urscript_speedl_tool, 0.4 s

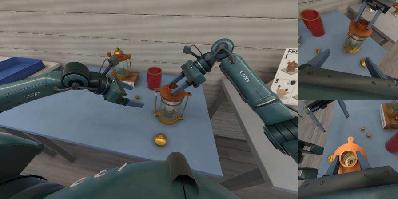R 102 288 369, -68 73 -3, -4 0 100, 49. L -59 297 331, 69 64 33, 45 -1 -90, 110. Base. Head 13 44. Camera 488, 0 70 72, 100 0 0

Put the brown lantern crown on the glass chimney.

speedl(in_tool([-0.030, 0.001, 0.032, 0.00, 0.00, 0.00]), a=5) # right
rq_move(163) # right
speedl(in_tool([0.000, 0.000, 0.000, 0.00, 0.00, 0.00]), a=5) # left
rq_move(1) # left
set_base([0.000, 0.000, 0.000])
set_head([0.00, 0.00])
